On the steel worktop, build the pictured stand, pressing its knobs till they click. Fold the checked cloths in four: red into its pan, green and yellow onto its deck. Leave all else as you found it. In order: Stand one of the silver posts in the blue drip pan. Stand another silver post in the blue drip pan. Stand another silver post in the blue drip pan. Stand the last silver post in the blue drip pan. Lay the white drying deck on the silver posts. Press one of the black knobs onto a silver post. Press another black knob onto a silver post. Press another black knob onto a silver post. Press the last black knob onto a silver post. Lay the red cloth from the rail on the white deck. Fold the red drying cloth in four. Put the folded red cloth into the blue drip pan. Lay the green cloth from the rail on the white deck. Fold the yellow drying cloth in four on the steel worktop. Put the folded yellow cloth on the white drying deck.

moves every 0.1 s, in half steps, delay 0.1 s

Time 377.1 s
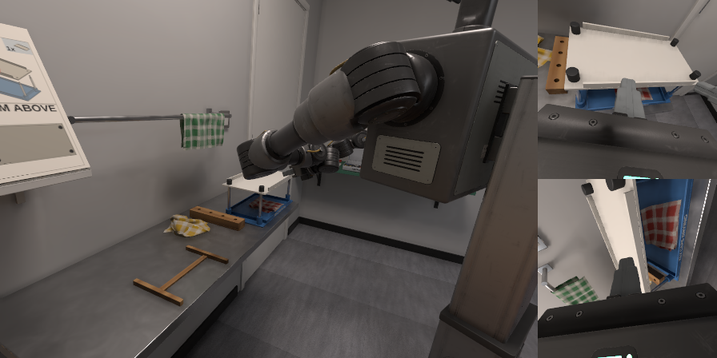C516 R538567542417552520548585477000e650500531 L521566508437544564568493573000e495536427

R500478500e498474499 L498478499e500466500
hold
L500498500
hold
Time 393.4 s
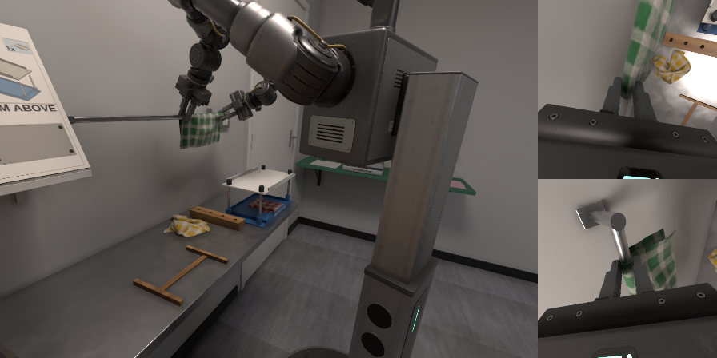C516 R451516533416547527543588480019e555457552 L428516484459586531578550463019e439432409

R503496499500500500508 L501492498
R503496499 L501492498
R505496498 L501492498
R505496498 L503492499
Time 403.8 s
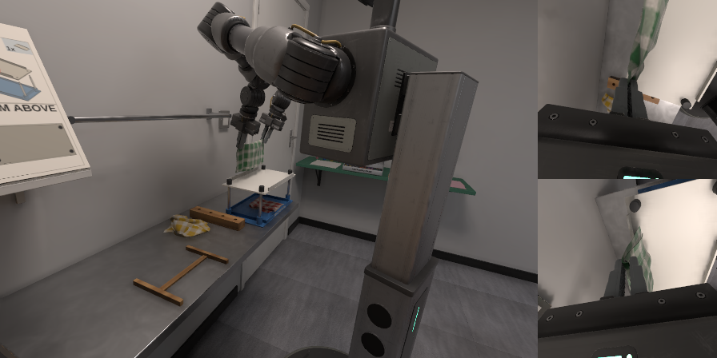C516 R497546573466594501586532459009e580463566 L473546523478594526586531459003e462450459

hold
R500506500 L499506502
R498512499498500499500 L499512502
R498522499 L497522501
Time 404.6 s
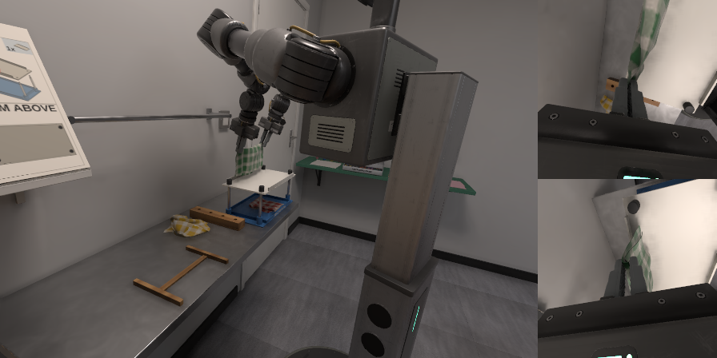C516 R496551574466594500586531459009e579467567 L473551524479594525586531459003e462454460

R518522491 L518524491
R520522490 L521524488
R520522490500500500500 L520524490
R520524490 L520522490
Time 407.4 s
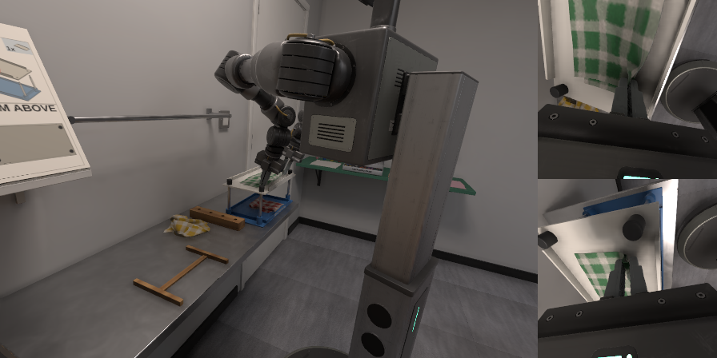C516 R524581560466594500586531459009e598482573 L500580511478594526586531459003e472478472

hold
hold
R501498498501500503500 L500500500502500501500
R503498499502500505500 L501500498503500504500e503512504
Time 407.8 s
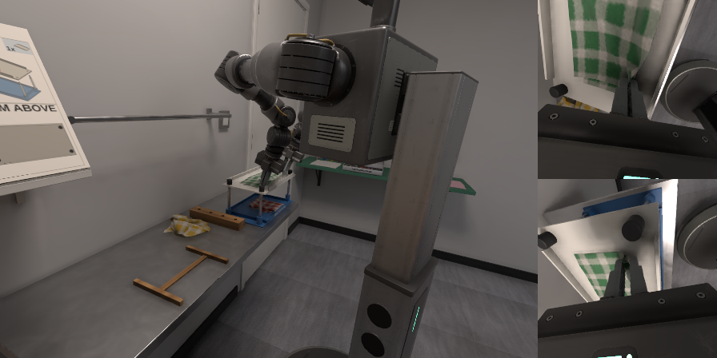C516 R524581560466594500586531459009e598482573 L500580511478594526586531459003e472478472

R503496499505500509500 L504498497505500509500e514514509
R503496499507500512500 L504498497506500514500
R505494498509500518500 L504496497507500517500
R508494497508500520500 L504496497509500518500
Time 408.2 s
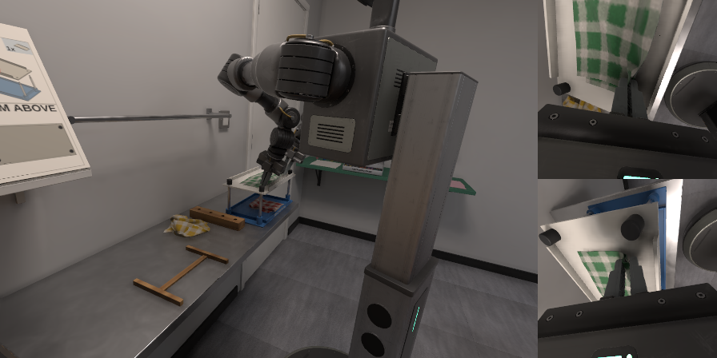C516 R524580560460592504584538460009e602483573 L500580510472592529583538460003e474479473

R508496497508500520500 L507496499509500518500
R505498498509500518500 L505498498508500520500
R504500497509500518500 L504500497508500520500
R503500499509500518500 L504502497507500517500
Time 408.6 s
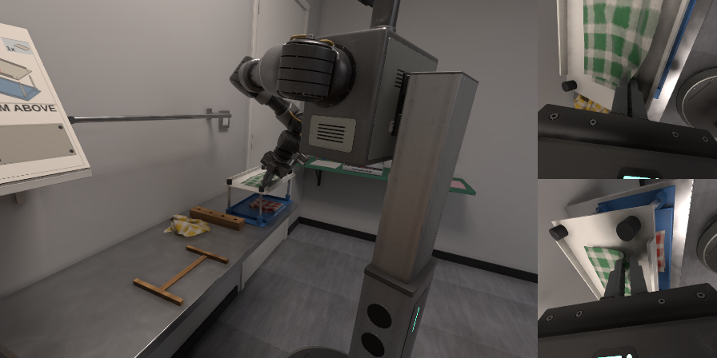C516 R526579560449586509578550463009e611487573 L501580510461586534578550463003e483480477

R504500497506500514500 L504500497507500512500e529522509
R503500499505500509500e519510498 L503500499505500509500e513528504
hold
hold
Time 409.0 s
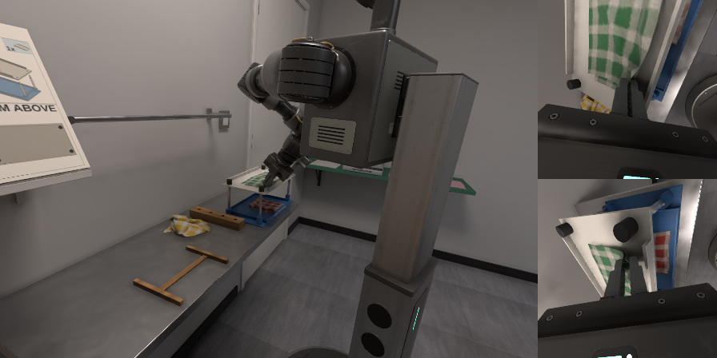C516 R526579560442581513573558465009e617491573 L502580510454581537574558465003e489484479

hold
hold
hold
R501498498499500502506 L500498500502500501510
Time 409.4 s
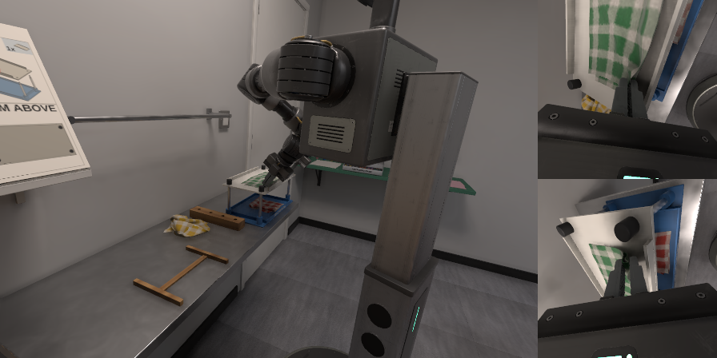C516 R526579560442581513574558465009e617491573 L502580510454581537574558465003e489485479

R498498499499500502510 L498498499502500501507
R498498499500500500503
L501498498
R500498500500500500506 L500496500
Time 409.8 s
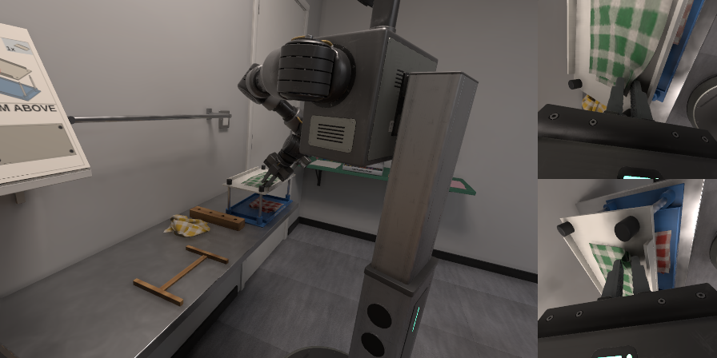C516 R526579560442580512573558465013e617491573 L502580510454580538573559465010e490485479

R501498498499500502510 L500496500499498502506
R501496498 L500496500
L501496498500500500500
hold
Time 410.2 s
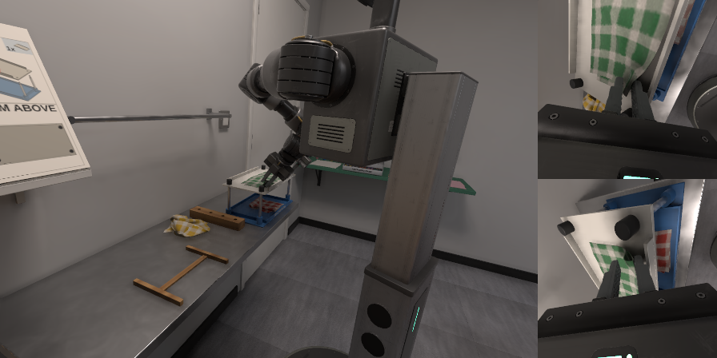C516 R526579559441580512573559465023e618491573 L502579510453580537573559466016e490484480

R500498500
L500500500
hold
R500500500
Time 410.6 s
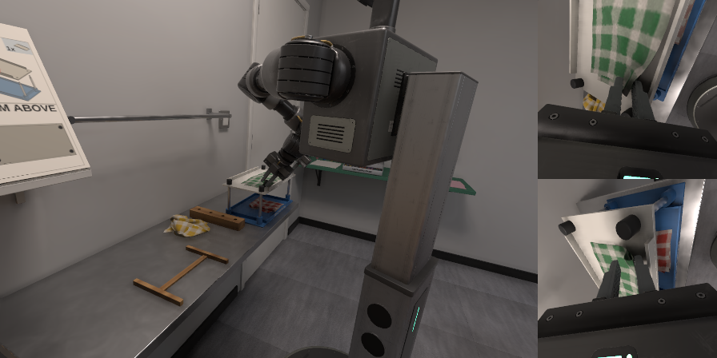C516 R526578559441580512573559465023e618490573 L502578510454580538573559466016e490484479

hold
hold
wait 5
R501494498499500497500 L503494499499500497500
R501488498498500495500e497494501 L504488497497500496500e496480498
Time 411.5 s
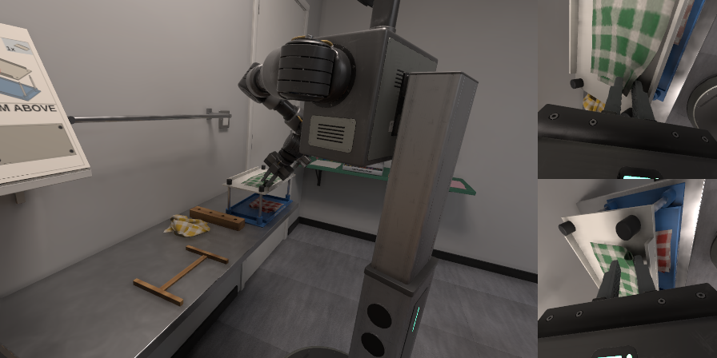C516 R526579560441580512573559465023e618490573 L502578510454580538573559465016e490484479

R502476496496500489500e481470502 L504478495495500491500e490462497
R503470495494500486500e470456503 L504470495494500486500e473452491
R496464494493500483500 L499464493491500482500
R492466489492500480500 L491464491491500482500
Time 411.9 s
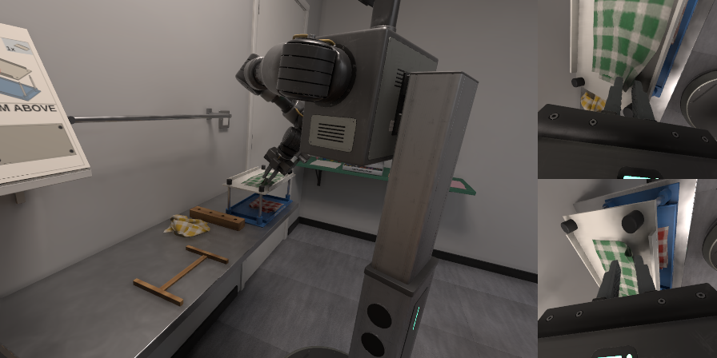C516 R527574559447584509577552463023e615485573 L503574509459584535577552464016e487478479

R486464489492500480500 L486464489491500482500e444454473
R484466488492500480500 L484466488491500482500e454442471
R483466490493502483500 L482466487493500483500e451448468
R484466488493500483500 L484466488493500483500e444464464
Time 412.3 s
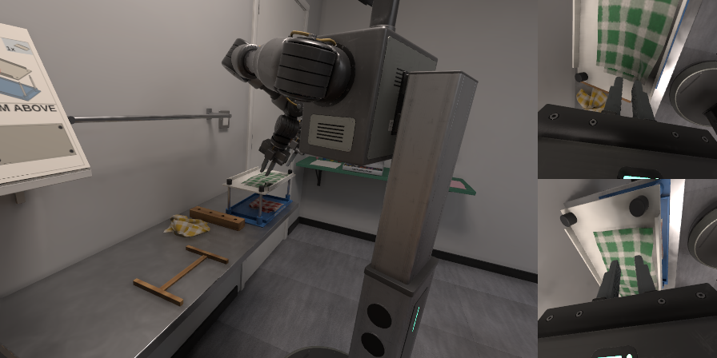C516 R524567557458591505583540461023e606476573 L500567507470591529583540461016e477468474

R484464488493500483500 L484466488493500483500e442474463
R482470487493500483500 L484472488492500485500e450476465
R485478490494500488500 L486478491494500488500
R492484494495500491500 L492484494495500491500
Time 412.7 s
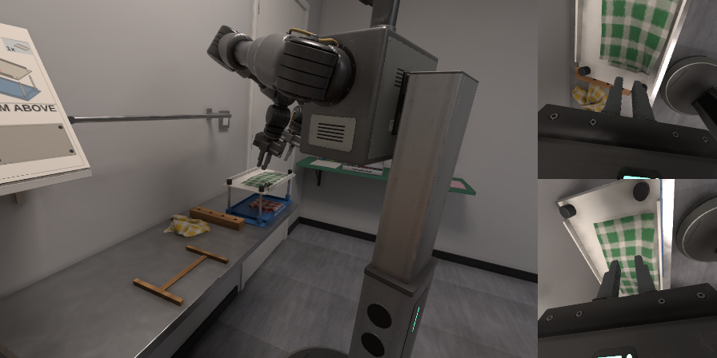C516 R521561555468595500586529458023e597469572 L497561505479595525586529459016e467462467

R499492497
hold
L500500500
hold
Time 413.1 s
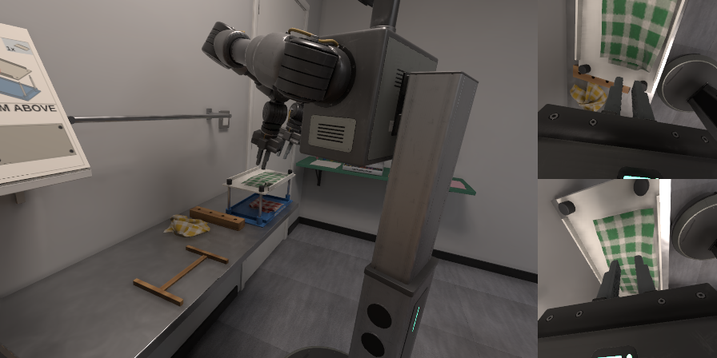C516 R520559554471596499587526458023e594467571 L497559504482596524587526458016e464460464

hold
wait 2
L500500500
L498500499
hold
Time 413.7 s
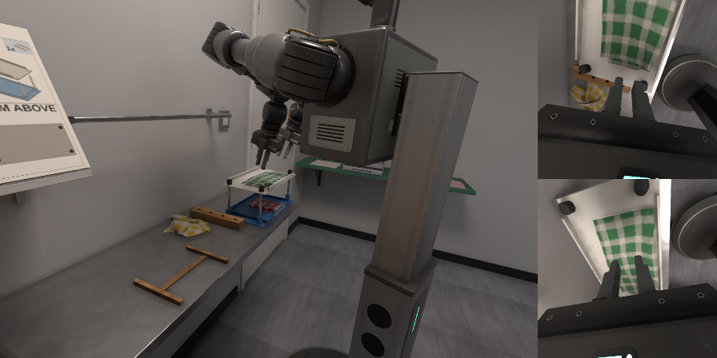C516 R520559554471596499587526458023e594467571 L497559504482596524587526458016e464460464

hold
L500500500
hold
B500500495
B500500481
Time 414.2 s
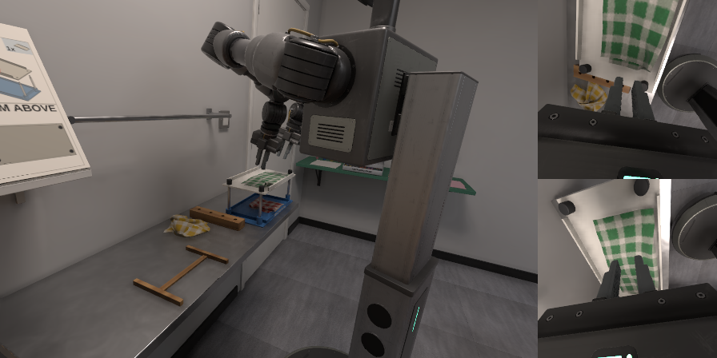C516 R520559554471596499587526458023e594467571 L496559504482596524587526459016e463461464

R502498501 B500500463
L504498502 B500500447
R507500503 L507498503 B500500440
B500500440
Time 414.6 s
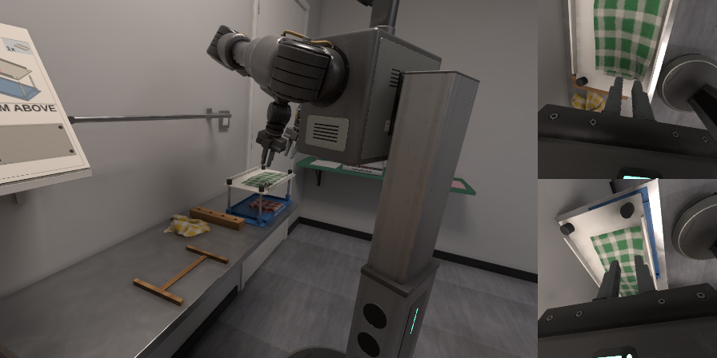C516 R532559558471596501583526451023e607467569 L504559511485596525583526451016e468461474

R503500499 B500500451
B500500467
R493498497 L493500497
R490498497
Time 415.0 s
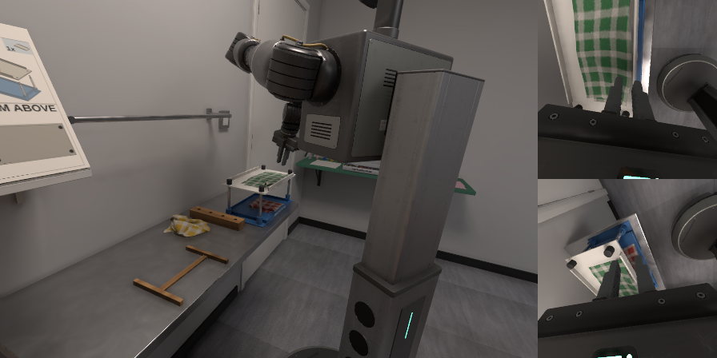C516 R553559564471596505575526439023e629467562 L519559521488596527575527439016e477461489

hold
R498500499 L498500499
hold
hold
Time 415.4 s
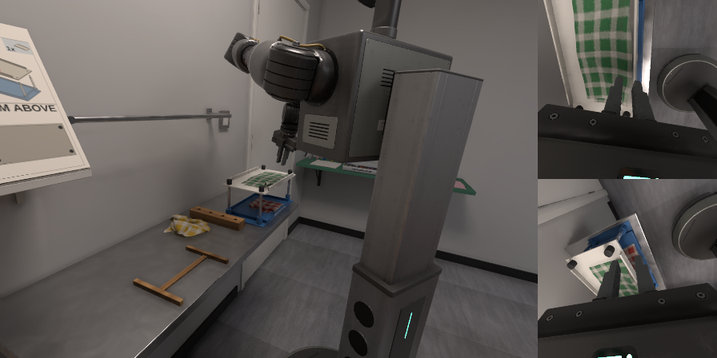C516 R552559563472596506575526439023e628467562 L518559521488596527575526439016e477460489

hold
hold
R494500495500504500504 L495500502500504500506
R489502490497510501508 L491502505498512499511
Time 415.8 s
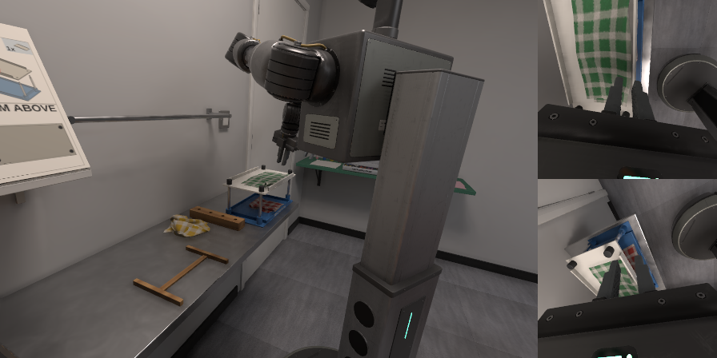C516 R553559564471596506575526439023e628467562 L518559520488596527575526439016e477460489

R481502484496520500500 L486504511496522498500
R473504478493528501504 L480504515495528496513
R466504473493532501500 L475504519495534496500
R463506471492536503504 L473504518495536496505
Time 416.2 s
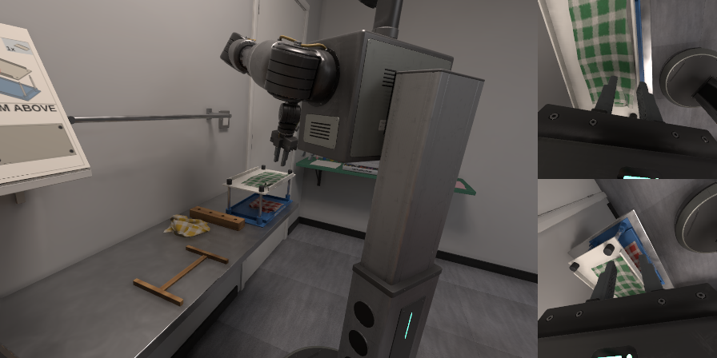C516 R549560561472596506567524430035e624468563 L516560522493596526567524430031e472461487

R466504470493536501500 L473506518495536497500
R467504471491536500503 L475504519495536497505
R467504471490534502500 L475504519495538497500
R466506470492536503504e453502495 L475504519494538495505e474502485
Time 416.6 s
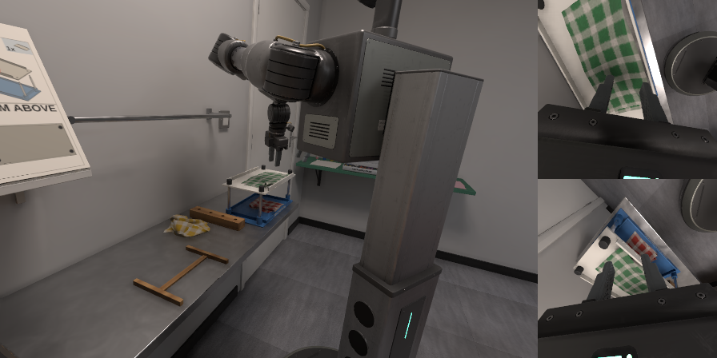C516 R542561555473596508548521415042e616469563 L510561526501597523548520415041e464463483

R465506472493536501500 L473506518494536495500e481502489
R463506471493536501503 L473506518495536497503e486502491
R465510472492536503500 L475510519495538497500e495506497
R465514472491536505503 L479514521494538499503
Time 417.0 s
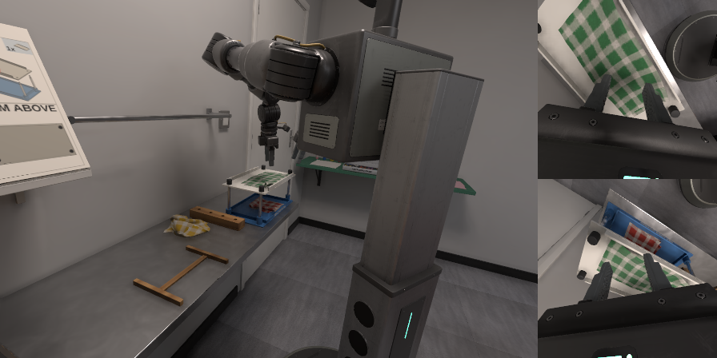C516 R536562550474596509525516404049e606470562 L505562530509598518525515404049e460464481

R466518475491536505500 L486518524493536501500
R465524476492536503503 L488524525492536503503
R463526476491536505500 L487526527492536503500
R463526476491536505503 L485526526493536501503
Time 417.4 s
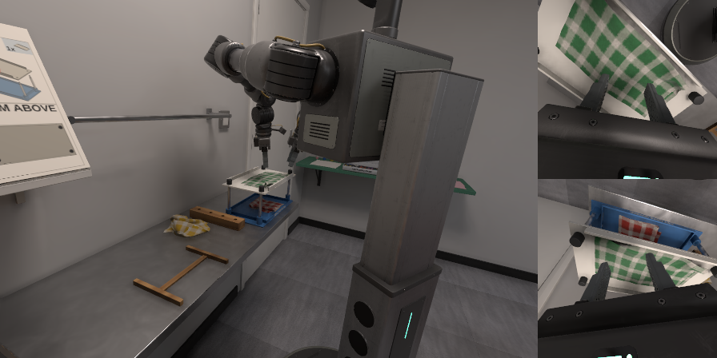C516 R529565544474596510500511401055e598474560 L502565535512599510500510401055e462466483

R463526476493536505500 L486526524492536503500
R465524476494536504500 L488526525492536503500
R466524475494534504500 L488524525492536503500
R468522478494532504500e459520485 L487522523493532501500e541530522
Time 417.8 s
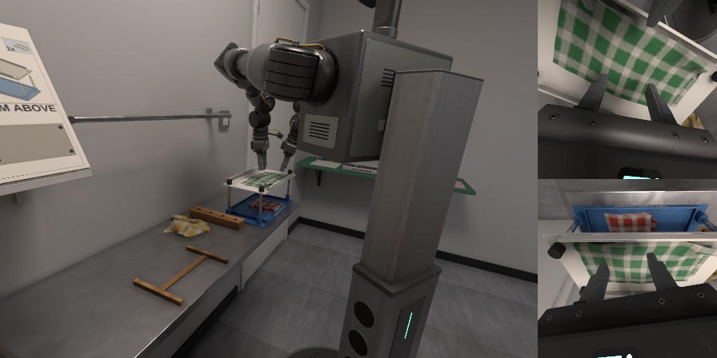C516 R521571540474596512475505403058e589480558 L499571540513599501475504403058e470470488

R475518483494524504500e469516490 L490518517495524502500e532528517
R483512490496516503503 L493514510497516501503e522522510
R490506493499508502500 L497504507499508502500e513512506
hold
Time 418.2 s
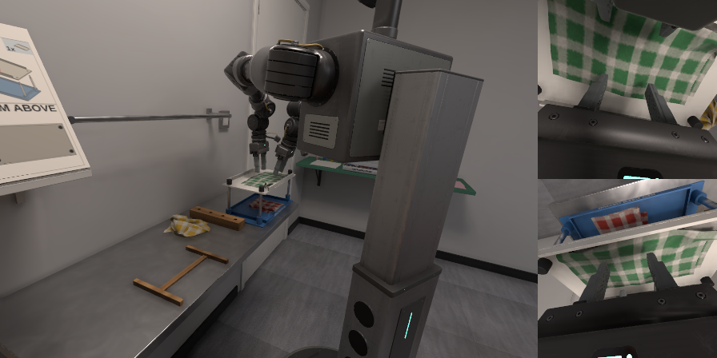C516 R516574536474596512458500409058e583484555 L497575543512599495458500409060e477475492

hold
hold
hold
hold
hold
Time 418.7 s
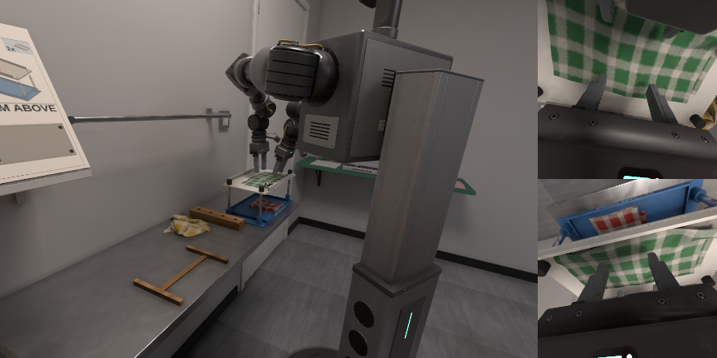C516 R515575536474596513457501410061e582484555 L497575544511599495457500410061e478476492

R502502501 L501504498
R502508501 L501508498
R502512501 L501514498e497518501
R501514498 L500514500e497520501
R499514497497500501500 L498516499e498522499
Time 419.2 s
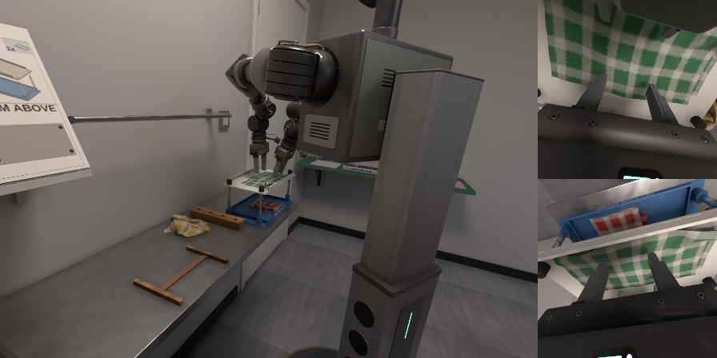C516 R516576536474596513457501410061e582485555 L497576544511599495457500410061e478477492

R499514497 L498516499
R500512500 L500514500
R503514499 L503514499500502500500
R502514501 L503514499
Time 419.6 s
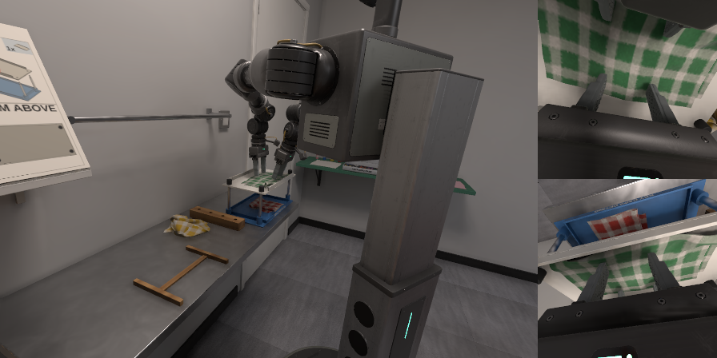C516 R516579536473596512457499410061e583487555 L497579544511599495457500410061e478481492

R502514501 L500514500
R500512500 L500514500
R500510500500500500497 L500512500
hold
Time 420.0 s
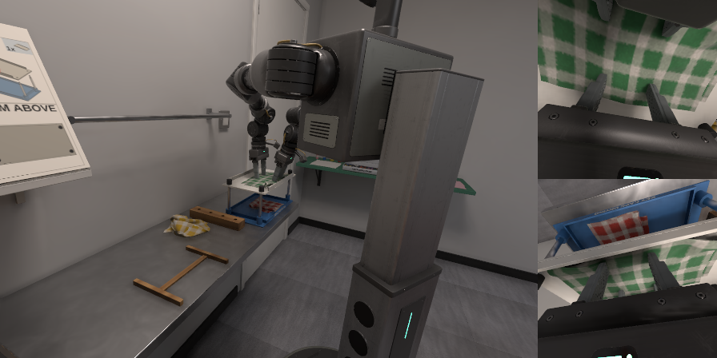C516 R516582536474596512457499410061e583489555 L497582544511599495457500410061e478483492

R501502498 L501504498500500500497
hold
L500504500500500500490
hold
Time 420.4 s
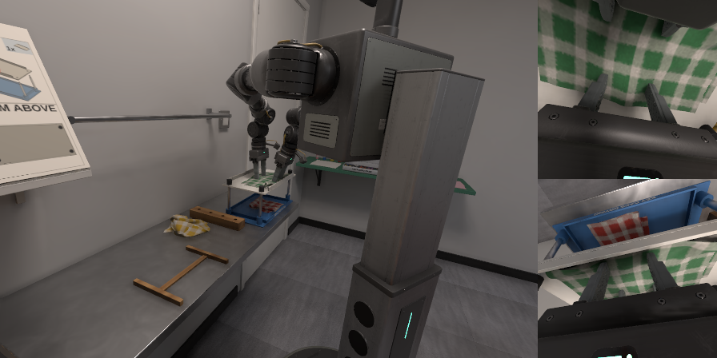C516 R516582536473596512457500410058e583490555 L497582544511599495457500410058e478483492

L498504499500500500510
R500502500500500500503
hold
hold
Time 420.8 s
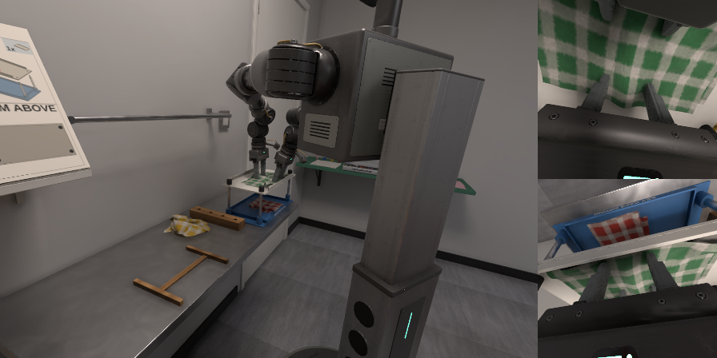C516 R516582536473596512457500410058e583490555 L497582544511599495457500410060e478483492

R500502500500500500497
hold
hold
R500504500498500499494 L501506498500500500494
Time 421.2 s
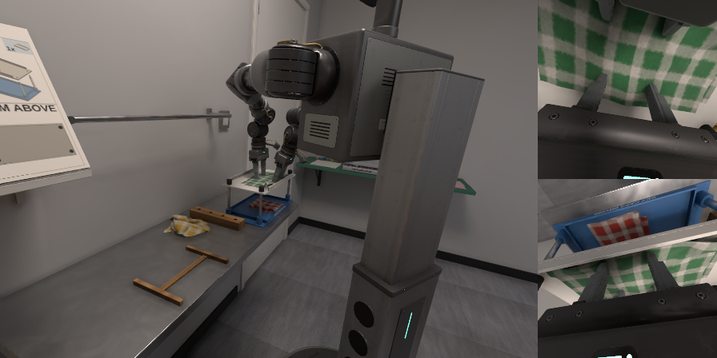C516 R516582536473596513457500410058e583490555 L497582544511599495457500410060e478483492

hold
R500504500500500500497
L500506500498500499494
hold
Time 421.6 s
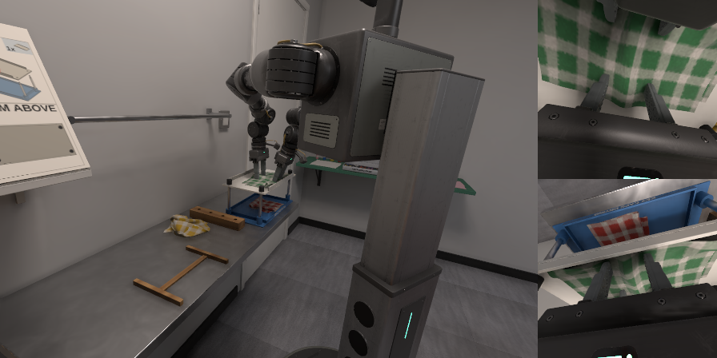C516 R516582536473596512457500410049e583490555 L497582543511599495457500410055e478483492

hold
R499504502498500499494 L500506500500500500494
hold
R499504502500500500495 L498506499500500500495
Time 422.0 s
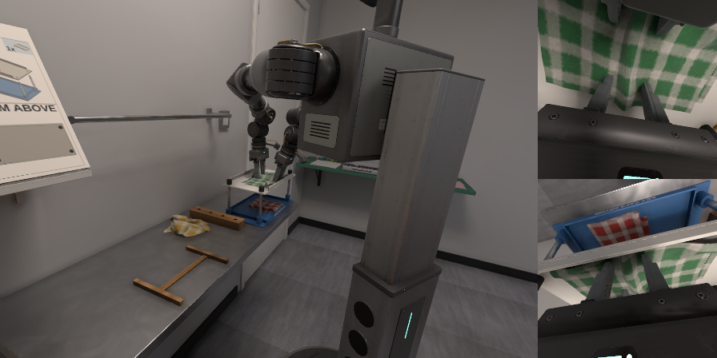C516 R516582536473596512457500410043e583490555 L497582544511599495457500410043e478483492

R500504500500500500500
hold
R500504500498500499494 L500506500498500499494
hold
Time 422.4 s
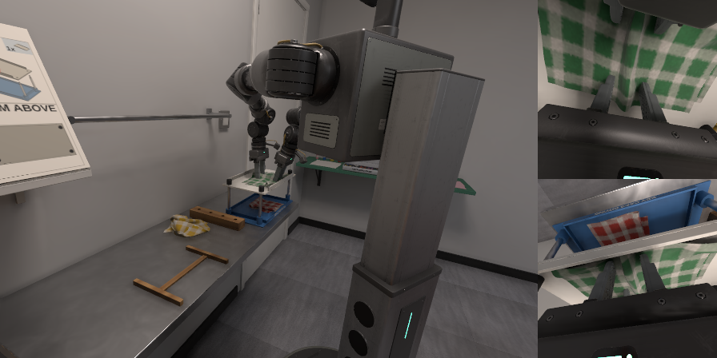C516 R516582536473596513457500410039e583490555 L497582544511599495457500410038e478483492

R499504502500500500496 L501506498500500500496
hold
hold
hold
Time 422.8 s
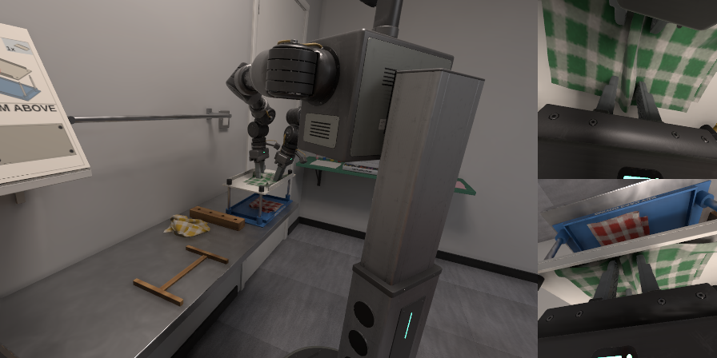C516 R516582536473596512457500410029e583490555 L497582544511599495457501410029e478483492

R500504500498500499494 L498506499498500499494
hold
R500504500500500500495 L500506500498500499496
hold
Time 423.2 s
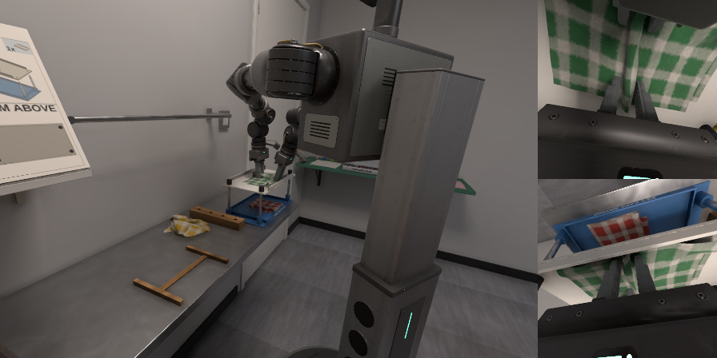C516 R516582536473596512457499410023e583490555 L497582544511599495457500410023e478483492

hold
R500504500498500499494 L499506497500500500494
hold
R499504502500500500496 L498506499500500500495
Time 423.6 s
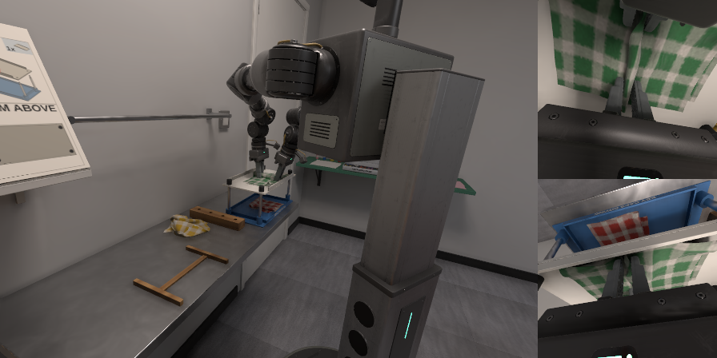C516 R516582536473596512457500410013e583490555 L497582544511599495457500410014e478483492

hold
R500504500500500500497 L498506499498500499497
hold
R500506500498500499497 L499506497499500502497
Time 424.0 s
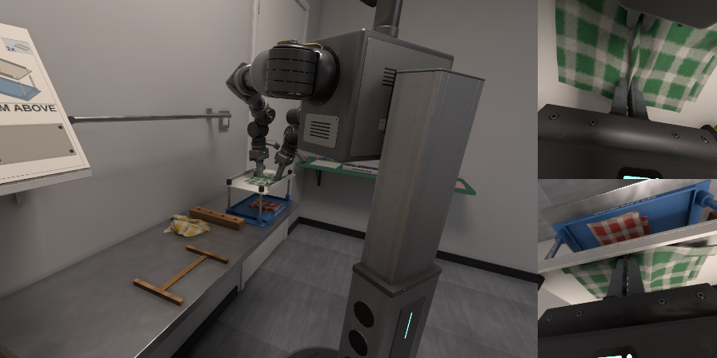C516 R516582536473596512457500410004e583490555 L497582544511599495457501410004e478483492

hold
hold
R500504500500500500504 L498506499498500499504
hold
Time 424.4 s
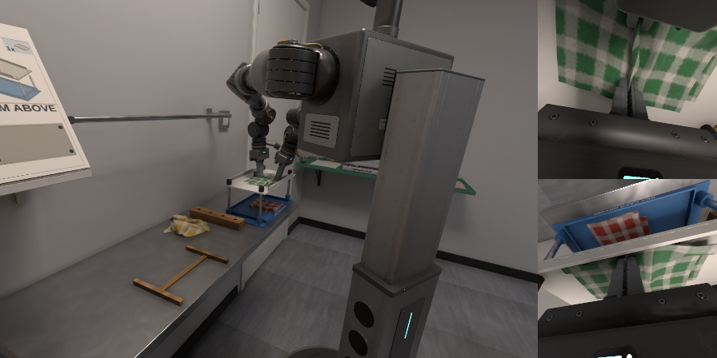C516 R516582536473596512457499410003e583490555 L497582544510599495456500410004e478483492

hold
hold
hold
R500498500499498497500 L498498499500496500500
R501488498499496497500 L500488500500494500500
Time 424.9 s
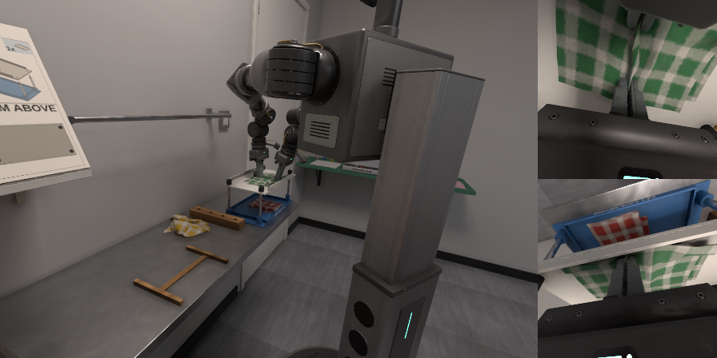C516 R516582536473595512457499410003e583490555 L497582544511599495457500410004e479483492

R499474497501496498500 L500474500500494500500
R499464497501496498500 L500460500500496500500
R500458500 L499454497
R501456498500498500500e501464503 L499454497498498499500
